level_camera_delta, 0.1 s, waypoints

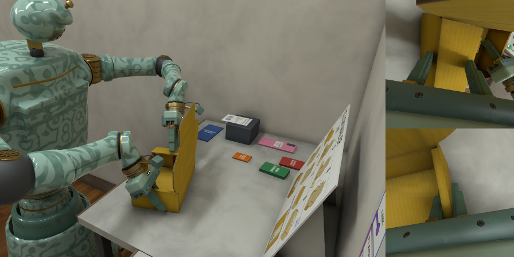R -84 536 614, 51 85 -12, -21 -2 -98, 9. L -57 466 816, 0 83 -56, -24 -54 -81, 56. Base. Camera 1335, 0 43 90, 100 -1 0

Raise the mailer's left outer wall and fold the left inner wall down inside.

R501518500498499498498 L506514494520495483494 B500500500
